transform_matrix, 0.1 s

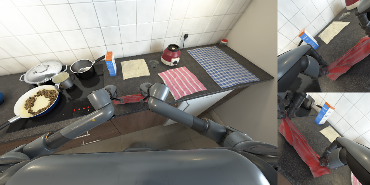R 473 -47 986, 8 3 -100, 93 37 8, 0, tips 15 43 124, 24 51 125, 6 52 126, -13 47 121. L 452 139 1003, 9 0 -100, -100 -3 -9, 0, tips 16 -39 124, 24 -50 125, 6 -50 125, -13 -48 121. Base. Head -2 55. Camera 121 -3 1521, 57 -2 -82, -3 -100 0
right matrix: -0.371 0.925 0.076 0.473 0.929 0.370 0.033 -0.047 0.003 0.083 -0.997 0.986; gripper: 0.000; thumb: 0.015 0.043 0.124; index: 0.024 0.051 0.125; middle: 0.006 0.052 0.126; ring: -0.013 0.047 0.121
left matrix: 0.026 -0.996 0.089 0.452 -1.000 -0.026 -0.002 0.139 0.004 -0.089 -0.996 1.003; gripper: 0.000; thumb: 0.016 -0.039 0.124; index: 0.024 -0.050 0.125; middle: 0.006 -0.050 0.125; ring: -0.013 -0.048 0.121
base: 0.000 0.000 0.000
head: -0.033 0.961

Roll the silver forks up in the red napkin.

right matrix: -0.371 0.929 0.005 0.481 0.929 0.371 0.001 -0.045 -0.001 0.005 -1.000 0.987; thumb: 0.019 0.063 0.116; index: 0.023 0.037 0.119; middle: 0.006 0.042 0.121; ring: -0.012 0.047 0.121
left matrix: 0.026 -0.999 0.019 0.463 -1.000 -0.026 0.000 0.142 0.000 -0.019 -1.000 1.004; thumb: 0.019 -0.057 0.118; index: 0.023 -0.039 0.121; middle: 0.006 -0.046 0.123; ring: -0.012 -0.048 0.120
